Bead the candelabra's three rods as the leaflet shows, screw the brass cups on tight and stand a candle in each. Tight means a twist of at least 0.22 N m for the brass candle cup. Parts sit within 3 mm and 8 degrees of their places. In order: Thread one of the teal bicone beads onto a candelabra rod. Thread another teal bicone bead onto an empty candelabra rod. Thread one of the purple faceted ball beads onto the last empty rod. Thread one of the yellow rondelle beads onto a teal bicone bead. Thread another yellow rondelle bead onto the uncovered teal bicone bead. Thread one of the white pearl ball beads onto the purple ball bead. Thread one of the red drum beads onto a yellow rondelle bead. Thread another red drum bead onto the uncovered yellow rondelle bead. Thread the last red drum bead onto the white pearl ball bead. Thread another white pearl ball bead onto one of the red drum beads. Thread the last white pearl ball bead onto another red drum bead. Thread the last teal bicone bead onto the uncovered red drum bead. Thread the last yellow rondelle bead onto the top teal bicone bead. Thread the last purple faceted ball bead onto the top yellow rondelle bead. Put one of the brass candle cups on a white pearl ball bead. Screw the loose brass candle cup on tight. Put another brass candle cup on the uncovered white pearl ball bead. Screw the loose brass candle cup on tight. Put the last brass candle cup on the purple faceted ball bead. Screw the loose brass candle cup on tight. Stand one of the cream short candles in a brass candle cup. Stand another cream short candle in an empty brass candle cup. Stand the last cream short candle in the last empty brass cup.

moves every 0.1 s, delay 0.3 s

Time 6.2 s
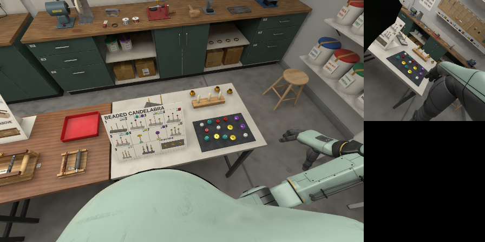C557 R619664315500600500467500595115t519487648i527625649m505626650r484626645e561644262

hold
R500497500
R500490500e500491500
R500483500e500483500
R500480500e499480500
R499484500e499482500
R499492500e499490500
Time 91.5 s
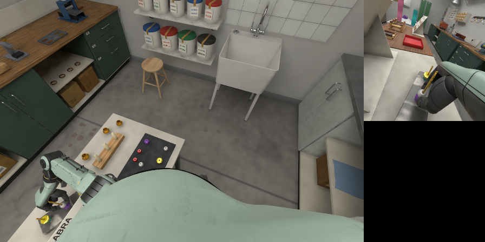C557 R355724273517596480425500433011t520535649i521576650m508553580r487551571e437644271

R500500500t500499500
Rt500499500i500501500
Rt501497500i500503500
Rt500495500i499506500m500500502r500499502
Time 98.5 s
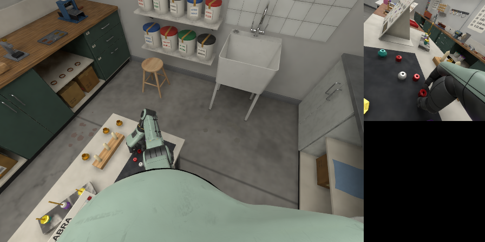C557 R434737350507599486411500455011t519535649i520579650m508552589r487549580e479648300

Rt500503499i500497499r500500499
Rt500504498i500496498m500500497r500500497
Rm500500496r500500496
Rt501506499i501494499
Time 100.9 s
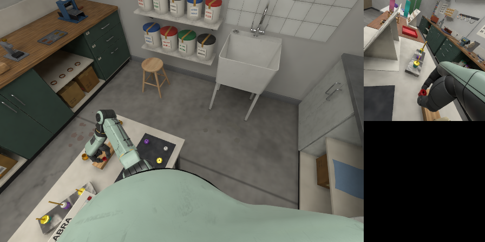C557 R394712326510599488417502444007t519538649i521576650m508553580r487550572e463652286

R461491467500497500500
R462492466500498501500
R463494464500498501500
R464494463499498501500
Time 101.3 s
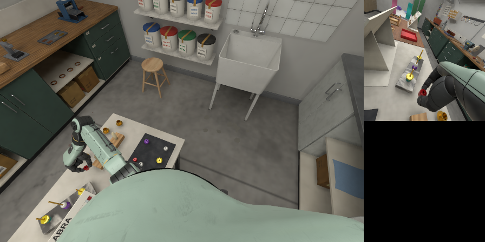C557 R373707310511599489420502440007t519539649i521576650m508553580r487550572e452649281

R465495463499498501500
R466496462500498501500
R468496460500498501500
R470497459499498501500t502506499i500495499r500501499
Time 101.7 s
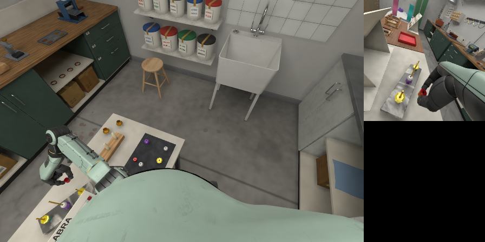C557 R359705296511599489422502438007t519539649i521576650m508553580r487550572e445647278

R474498462499498501500
R480500467500498501500
R485501473
R490502478499499501500
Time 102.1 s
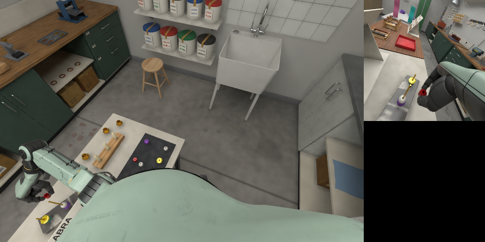C557 R344703278512599489424501435007t520539649i521576650m508553580r487550572e436643272

R494502485
R496503492
hold
R500500499500500501500
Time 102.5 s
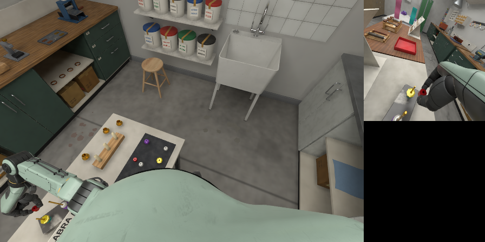C557 R338704267511599489426501433007t520539649i521576650m508553580r487551571e431641267

hold
hold
hold
R501501494
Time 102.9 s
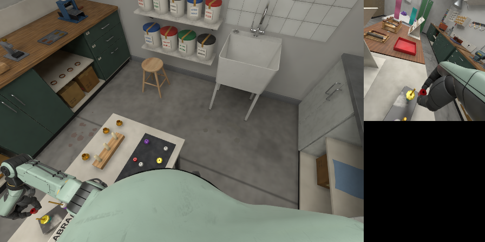C557 R338705265510599488426500433007t520539649i521576650m508553580r487551571e431641265

R502502487
R502504484
R502506485
R501508490
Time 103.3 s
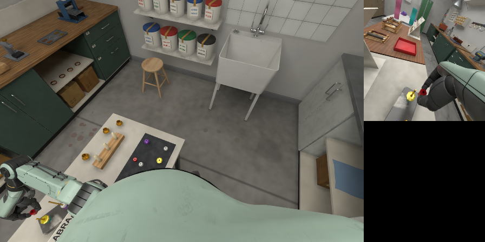C557 R338705263510599488426500433007t520539649i521576650m508553580r487551571e431642265

R501508496
R500507500
R500507501
R500506500
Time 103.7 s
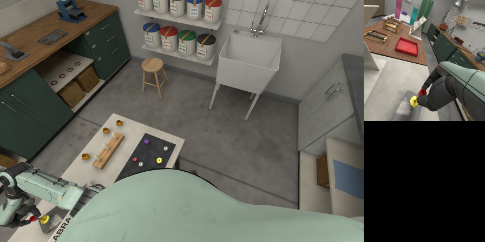C557 R338708258511599489426500433007t520539649i521576650m508553580r487551571e433644262

R501507500
R501511500
R500515500
R500518500
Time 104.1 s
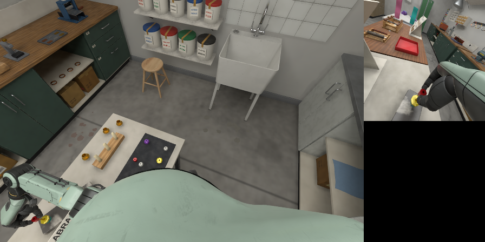C557 R338711258511599488426500433007t520539649i521576650m508553580r487551571e433644262

R500518500
R500513500
R500508500t500504499i501496499
Rt500501500i500499500
